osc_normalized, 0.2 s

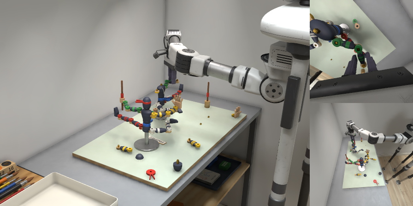R 852 -179 181, 0 1 -100, 89 -47 -1, 26. Base. Camera -317 1373 866, 59 -71 -38, -77 -64 1

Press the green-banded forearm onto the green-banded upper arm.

[0.000, 0.001, 0.049, 0.000, 0.000, 0.000, 0.52, 0.000, 0.000, 0.000]
